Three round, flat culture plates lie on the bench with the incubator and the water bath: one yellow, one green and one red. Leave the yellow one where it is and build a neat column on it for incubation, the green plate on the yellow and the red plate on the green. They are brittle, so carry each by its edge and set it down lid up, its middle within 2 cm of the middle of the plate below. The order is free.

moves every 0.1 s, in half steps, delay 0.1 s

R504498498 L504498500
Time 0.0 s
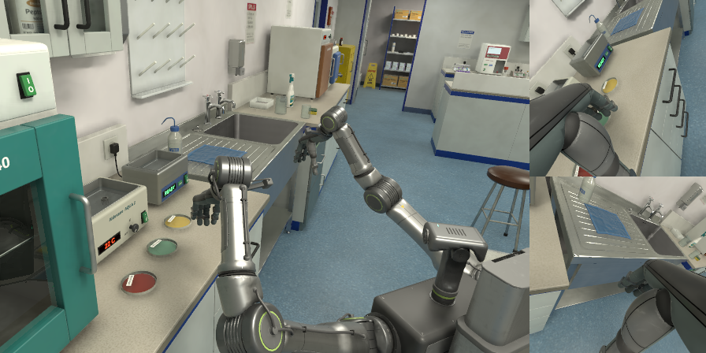C523 R551638607500600500456500590115t518487647i525624648m505625649r485625645l467623622e619646564 L480638472500600500544500410114t518513647i525376648m505376649r485375645l467377622e505644390

R504496498 L502496500
R504492498e498492496 L502490500e496496502
R504484500e498486498 L502482498e496488502
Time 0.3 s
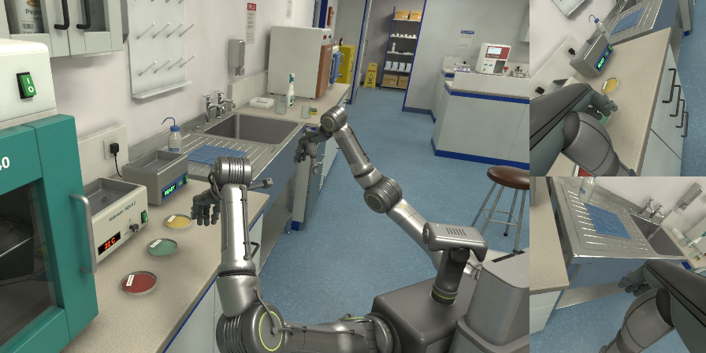C523 R551638607500600500456500590115t518487647i525624648m505625649r485625645l467623622e619645564 L480638472500600500544500410114t518513647i525376648m505376649r485375645l467377622e505643390

R504476500e498476498 L504474498e494480503
R504468500e498468498 L504466500e494472503
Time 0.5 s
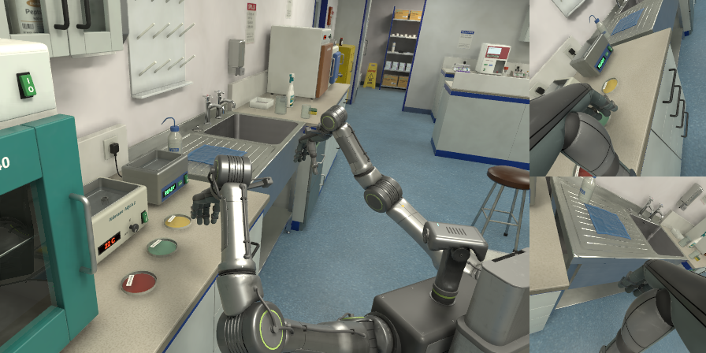C523 R551637607500600500456500590115t518487647i525624648m505625649r485625645l467623622e619645564 L480637472500600500544500410114t518513647i525376648m505376649r485375645l467377622e506642390

R504458498e498460498 L504458500e494464503
R504450498e498452498 L502450500e494456503
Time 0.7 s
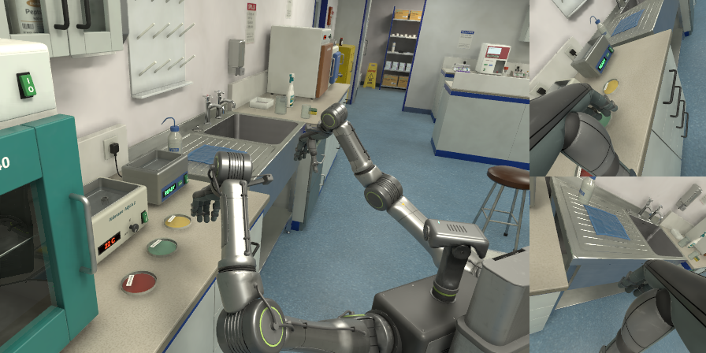C523 R551635607500600500456500590115t518487647i525624648m505625649r485625645l467623622e619642564 L480635472500600500544500410114t518513647i525376648m505376649r485375645l467377622e506640390

R504442498e500442496 L502442498e498446502
R504436500e501432490 L502434500e506436501
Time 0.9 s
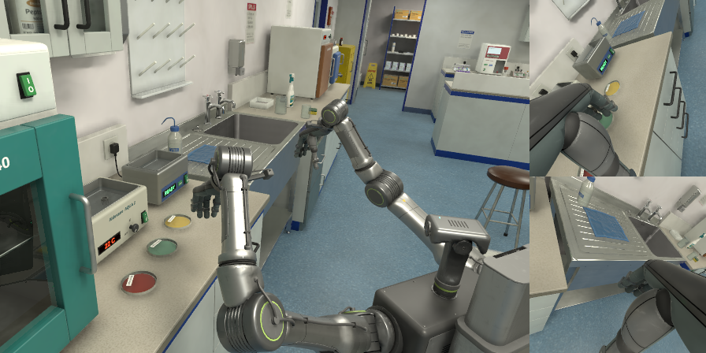C523 R551631607500600500456500590115t518487647i525624648m505625649r485625645l467623622e619639564 L480632472500600500544500410114t518513647i525376648m505376649r485375645l467377622e505637390

R504428500e503420484 L504428500e516424499
R504430498e503424486 L504430500e514426499
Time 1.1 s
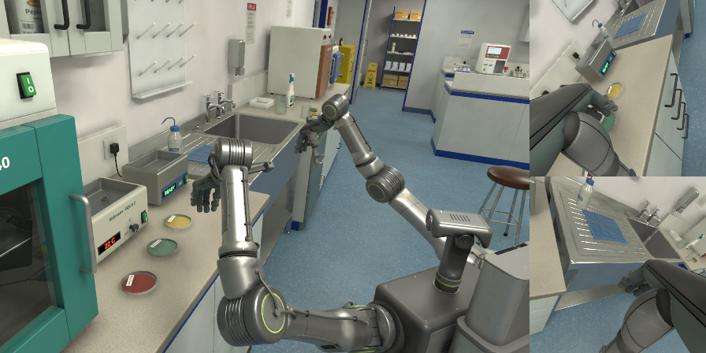C523 R551626607500600500456500590115t518487647i525624648m505625649r485625645l467623622e619634563 L480627472500600500544500410114t518513647i525376648m505376649r485375645l467377622e506631390

R504436498e499434492 L504436498e506436501
R504442498e498442496 L502440498e498444502
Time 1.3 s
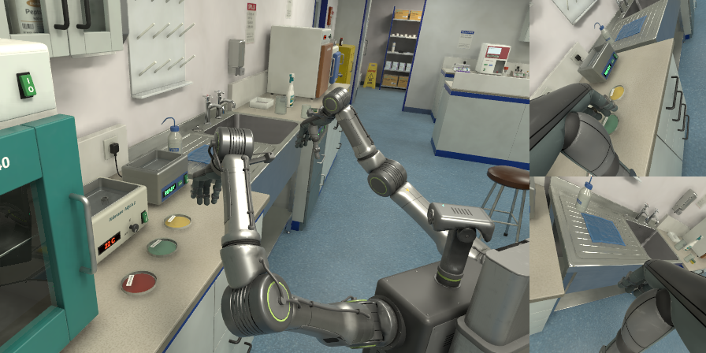C523 R551620607500600500455500590115t518487647i525624648m505625649r485625645l467623622e619627562 L480621472500600500544500410114t518513647i525376648m505376649r485375645l467377622e508625390

R502444500e498444498 L502442500e494448503
R504442500e498444498 L504442500e494448503
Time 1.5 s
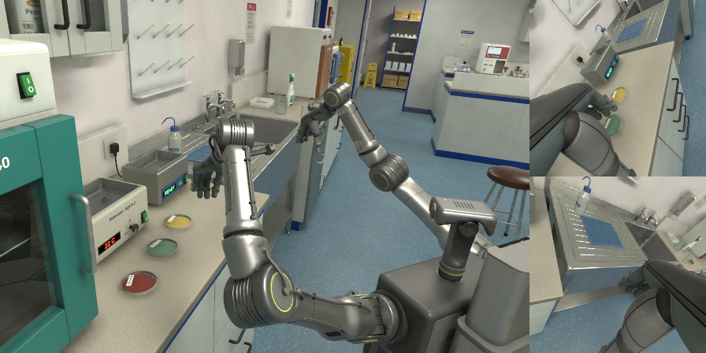C523 R551616607500600500456500590115t518487647i525624648m505625649r485625645l467623622e619622562 L480616472500600500544500410114t518513647i525376648m505376649r485375645l467377622e508620390

R504442498e498442498 L504440500e496446502
R504440498e498440496 L504440500e498444502
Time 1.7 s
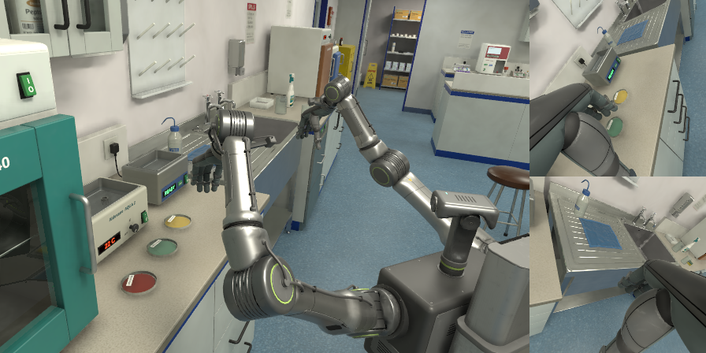C523 R551611607500600500456500590115t518487647i525624648m505625649r485625645l467623622e619618562 L480612472500600500544500410114t518513647i525376648m505376649r485375645l467377622e508616390

R504442498e498444498 L502442500e494446503
R504442498e498440496 L504440498e496446502
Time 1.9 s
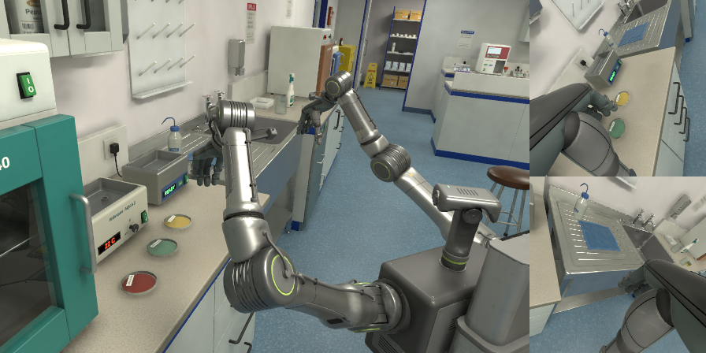C523 R551607607500600500456500590115t518487647i525624648m505625649r485625645l467623622e619613562 L480607472500600500544500410114t518513647i525376648m505376649r485375645l467377622e508611390

R504444500e498444498 L504442498e494448503
R504442500e499440494 L504440498e500442502
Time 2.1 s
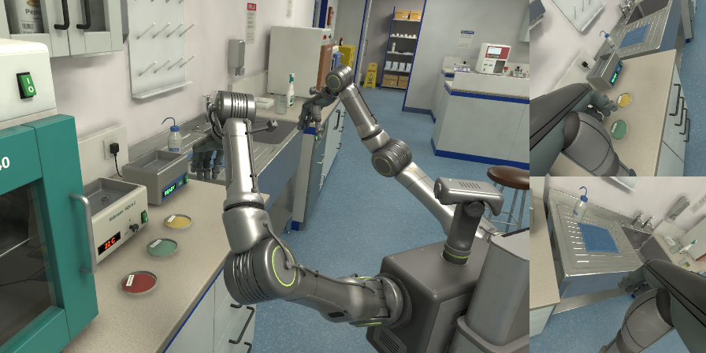C523 R551602607500600500456500590115t518487647i525624648m505625649r485625645l467623622e619609562 L480602472500600500544500410114t518513647i525376648m505376649r485375645l467377622e508606390

R504442500e499440494 L504440500e500444502
R504442498e500442496 L502442500e496446502
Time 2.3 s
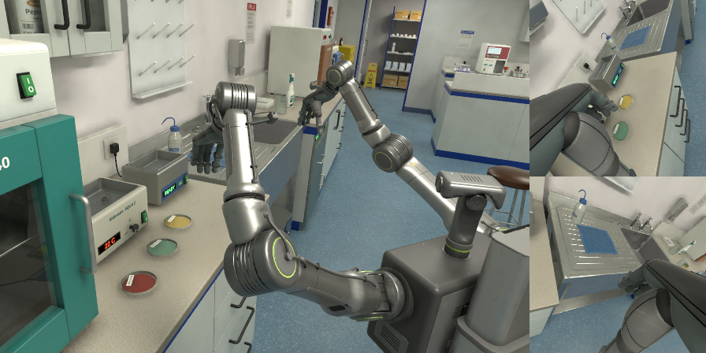C523 R551598607500600500456500590115t518487647i525624648m505625649r485625645l467623622e619604562 L480598472500600500544500410114t518513647i525376648m505376649r485375645l467377622e508602390

R504442498e498444498 L504444500e492448503
R504440498e498442496 L502440500e496446502
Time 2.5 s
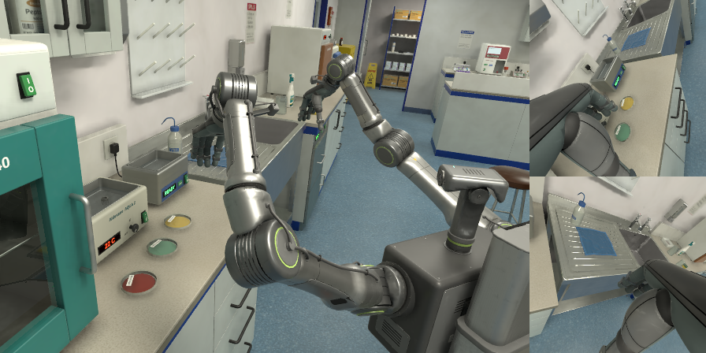C523 R551593607500600500456500590115t518487647i525624648m505625649r485625645l467623622e619599562 L480593472500600500544500410114t518513647i525376648m505376649r485375645l467377622e508597390

R504442498e498442498 L504440498e494446503
R506440497e500440496 L504438498e498442502
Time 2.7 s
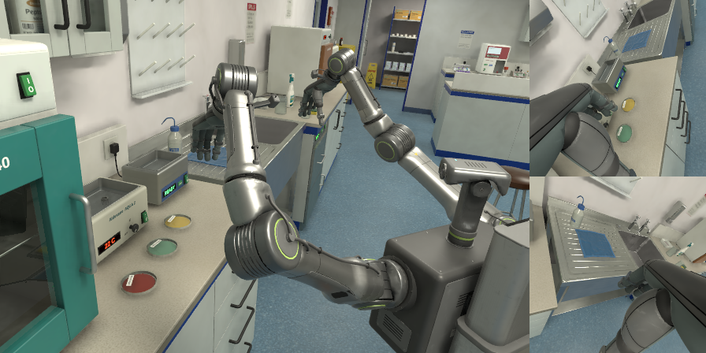C523 R551588607500600500456500590115t518487647i525624648m505625649r485625645l467623622e619595562 L480589472500600500544500410114t518513647i525376648m505376649r485375645l467377622e508593390

R506442497e498442496 L504440498e496446502
R504444500e498444498 L504442500e494448503
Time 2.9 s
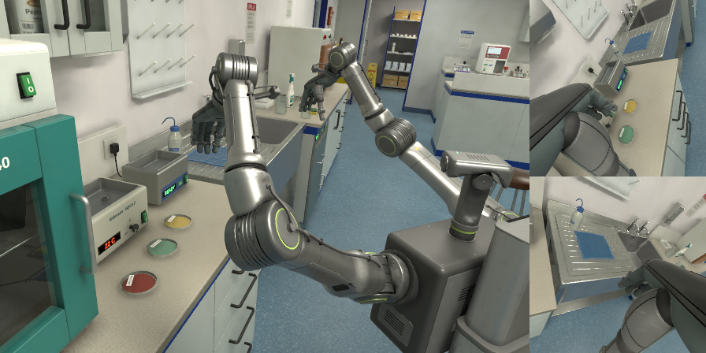C523 R551584607500600500456500590115t518487647i525624648m505625649r485625645l467623622e619590562 L480584472500600500544500410114t518513647i525376648m505376649r485375645l467377622e508588390

R504442500e498442496 L504442500e494446503
R504440500e500438496 L504440500e498442502
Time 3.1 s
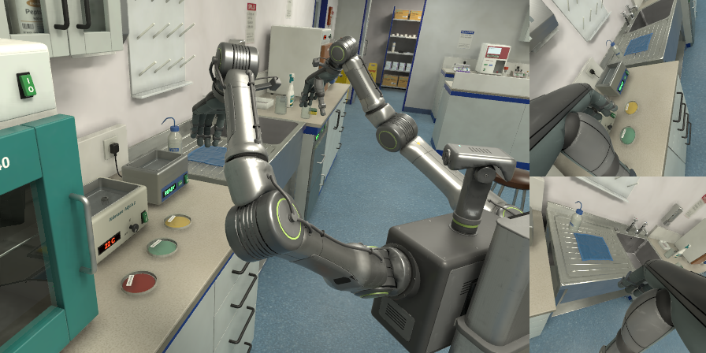C523 R551579607500600500456500590115t518487647i525624648m505625649r485625645l467623622e619586562 L480579472500600500544500410114t518513647i525376648m505376649r485375645l467377622e508583390

R504438498e499436494 L504438498e500440502
R506442497e498442496 L504440498e496446502
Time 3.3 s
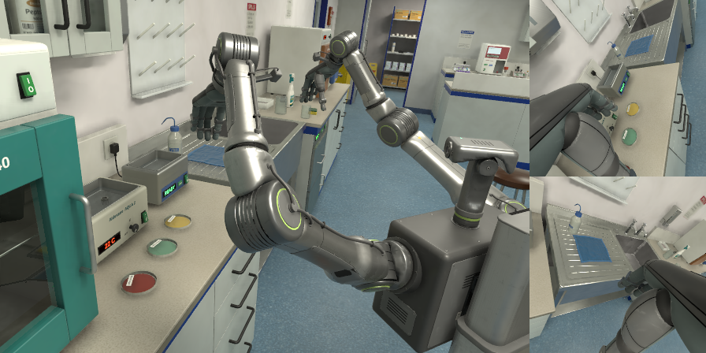C523 R551575607500600500456500590115t518487647i525624648m505625649r485625645l467623622e619581562 L480575472500600500544500410114t518513647i525376648m505376649r485375645l467377622e508579390

R506442497e498442496 L504440498e496446502
R504444498e498444496 L502442500e494446503
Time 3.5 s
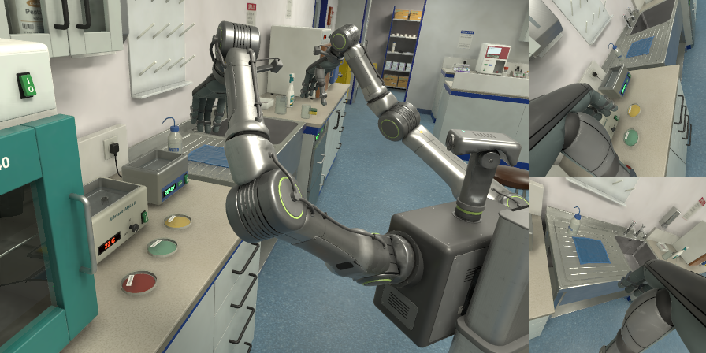C523 R551570607500600500456500590115t518487647i525624648m505625649r485625645l467623622e619576562 L480570472500600500544500410114t518513647i525376648m505376649r485375645l467377622e508574390

R504440498e499438494 L502440500e498442502
R504442498e498440496 L504440500e496444502
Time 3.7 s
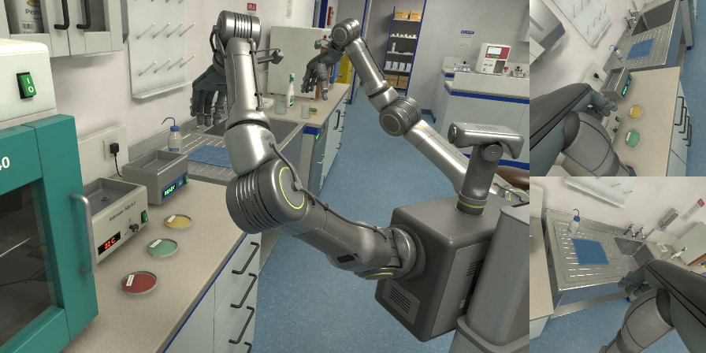C523 R551565607500600500456500590115t518487647i525624648m505625649r485625645l467623622e619572562 L480565472500600500544500410114t518513647i525376648m505376649r485375645l467377622e508570390

R506440497e498440496 L504440498e496446502
R506442497e498442496 L504442498e494446503
